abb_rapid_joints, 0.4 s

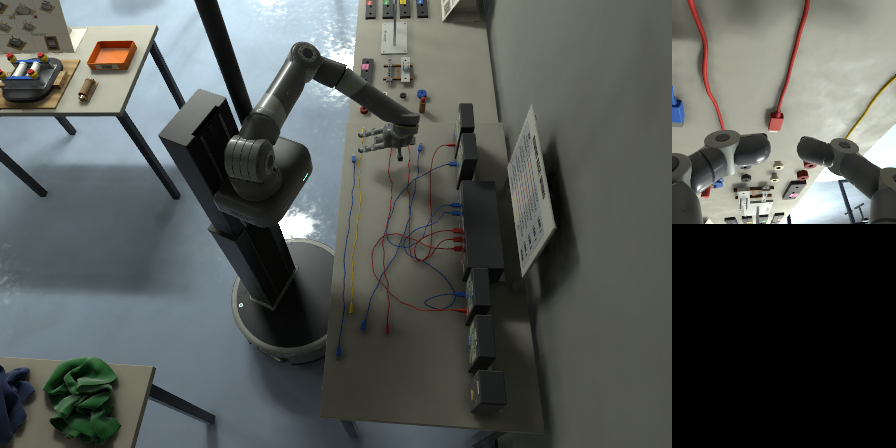R joints -101 85 -60 98 -42 -93 -2, 270 543 69, -31 33 -89, -87 -47 13, 21, tips 0 -23 158, 30 125 156, 0 21 160, -30 125 157. Torso joints 913. Base. Camera 731 -588 1507, -30 42 -86, 89 45 -8
MoveAbsJ [-100.9,84.6,-59.8,98.4,-42.4,-92.9,-2.3], vmax, fine, tool0;
g_MoveTo 21.0;
Set_thumb [0.0,-23.3,157.7];
Set_index [30.3,125.1,156.5];
Set_middle [0.0,21.0,159.9];
Set_ring [-30.3,124.8,156.8];
Set_torso [913.2];
Set_base [0.0,0.0,0.0];

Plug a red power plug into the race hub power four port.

MoveAbsJ [-101.4,86.0,-59.6,96.3,-41.5,-92.5,-2.0], vmax, fine, tool0;
g_MoveTo 20.9;
Set_thumb [0.0,-23.8,157.9];
Set_index [30.3,125.8,155.8];
Set_middle [0.0,21.7,159.8];
Set_ring [-30.3,124.5,157.2];
Set_torso [911.9];
Set_base [0.1,0.0,0.0];
